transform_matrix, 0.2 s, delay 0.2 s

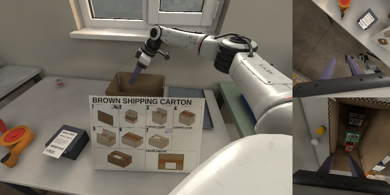R 664 -369 193, 35 34 -87, -69 73 0, 56. L 389 279 337, 0 0 -100, 2 -100 0, 49. Base. Head -38 40. Camera 137 -52 578, 60 -47 -65, -61 -79 0
right matrix: -0.636 -0.686 0.354 0.664 -0.598 0.728 0.336 -0.369 -0.488 0.002 -0.873 0.193; gripper: 0.056
left matrix: 1.000 0.018 0.002 0.389 0.018 -1.000 -0.001 0.279 0.002 0.001 -1.000 0.337; gripper: 0.049
base: 0.000 0.000 0.000
head: -0.659 0.702

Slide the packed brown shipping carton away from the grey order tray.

right matrix: -0.636 -0.685 0.355 0.646 -0.598 0.728 0.334 -0.408 -0.487 0.000 -0.873 0.194
left matrix: 1.000 0.018 0.002 0.389 0.018 -1.000 -0.001 0.280 0.002 0.001 -1.000 0.336
